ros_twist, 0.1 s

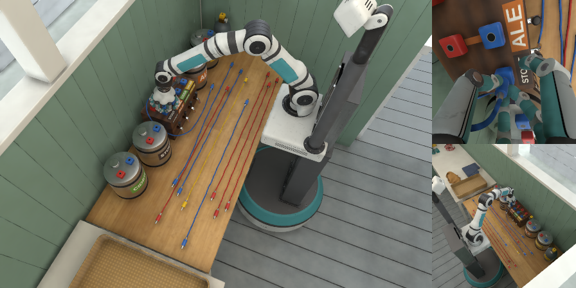R 649 219 213, 13 4 -99, -38 93 -1, 9, tips 0 -16 145, 46 -15 151, 6 8 146, -7 9 146, -52 -17 153. Base. Camera 69 965 1395, 20 -47 -86, -92 -38 0

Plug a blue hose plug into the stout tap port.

twist: {linear: {x: -0.006, y: -0.001, z: -0.050}, angular: {x: 0.00, y: 0.00, z: 0.00}}
gripper: {position: 0.025}
thumb: {thumb_x: 0.000, thumb_y: 0.000, thumb_z: 0.000}
index: {index_x: 0.000, index_y: 0.000, index_z: 0.000}
middle: {middle_x: 0.000, middle_y: 0.000, middle_z: 0.000}
ring: {ring_x: 0.000, ring_y: 0.000, ring_z: 0.000}
little: {little_x: 0.000, little_y: 0.000, little_z: 0.000}
cmd_vel: {linear: {x: 0.000, y: 0.000}, angular: {z: 0.00}}
